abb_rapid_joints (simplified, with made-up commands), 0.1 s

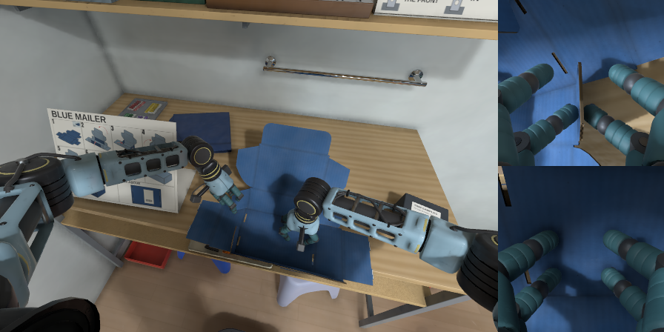R joints 61 23 -93 87 61 -74 -21, 443 -55 849, 4 0 -100, 1 100 0, 35, tips 19 -25 131, 19 25 131, -19 26 131, -19 -26 131. L joints 61 48 -84 90 88 -61 -84, 481 161 893, 0 -36 -93, 51 80 -31, 43, tips 19 30 131, 19 -30 131, -19 -9 127, -19 9 127. Torso joints 798. Base. Camera 127 19 1495, 64 15 -75, 24 -97 0
T_ROB_R: MoveAbsJ [61.5,22.8,-93.0,86.7,61.4,-74.1,-20.6], v10, fine, tool0;
T_ROB_R: g_MoveTo 34.7;
T_ROB_R: Set_thumb [18.5,-25.5,131.1];
T_ROB_R: Set_index [18.6,25.4,131.1];
T_ROB_R: Set_middle [-18.6,26.0,131.4];
T_ROB_R: Set_ring [-18.6,-25.7,131.3];
T_ROB_L: MoveAbsJ [61.0,47.7,-84.0,89.6,87.6,-60.7,-83.8], v10, fine, tool0;
T_ROB_L: g_MoveTo 43.2;
T_ROB_L: Set_thumb [18.8,29.8,131.3];
T_ROB_L: Set_index [18.6,-29.6,131.4];
T_ROB_L: Set_middle [-18.6,-9.2,127.0];
T_ROB_L: Set_ring [-18.6,8.5,127.3];
Set_torso [797.8];
Set_base [0.0,0.0,0.0];

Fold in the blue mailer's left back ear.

T_ROB_R: MoveAbsJ [60.7,22.7,-93.6,86.2,60.2,-72.8,-20.4], v40, fine, tool0;
T_ROB_R: g_MoveTo 34.2;
T_ROB_R: Set_thumb [17.7,-23.7,132.0];
T_ROB_R: Set_index [18.6,26.5,132.2];
T_ROB_R: Set_middle [-18.6,25.8,131.4];
T_ROB_L: MoveAbsJ [61.2,47.3,-84.0,89.2,87.5,-61.0,-83.3], v20, fine, tool0;
T_ROB_L: Set_thumb [18.7,29.9,131.6];
T_ROB_L: Set_index [18.6,-29.6,131.5];
T_ROB_L: Set_middle [-18.6,-2.4,124.1];
T_ROB_L: Set_ring [-18.6,1.7,124.4];
Set_torso [797.0];
Set_base [-0.1,0.0,0.0];
